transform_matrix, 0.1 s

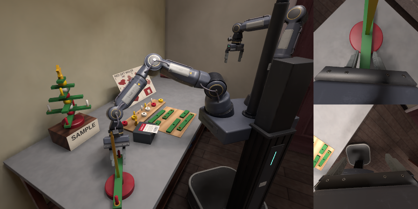R 407 -179 377, 0 0 -100, 0 -100 0, 110. L -69 739 79, -47 5 -88, 11 99 0, 40. Base. Camera -653 719 656, 86 -24 -45, -28 -96 -1
right matrix: 1.000 0.000 -0.001 0.407 0.000 -1.000 -0.001 -0.179 -0.001 0.001 -1.000 0.377; gripper: 0.110
left matrix: -0.877 0.113 -0.468 -0.069 0.101 0.994 0.052 0.739 0.471 -0.001 -0.882 0.079; gripper: 0.040
base: 0.000 0.000 0.000

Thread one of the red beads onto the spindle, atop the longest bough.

right matrix: 1.000 -0.001 -0.002 0.407 -0.001 -1.000 0.000 -0.179 -0.002 0.000 -1.000 0.377
left matrix: -0.876 0.112 -0.469 -0.044 0.100 0.994 0.050 0.736 0.472 -0.003 -0.882 0.101
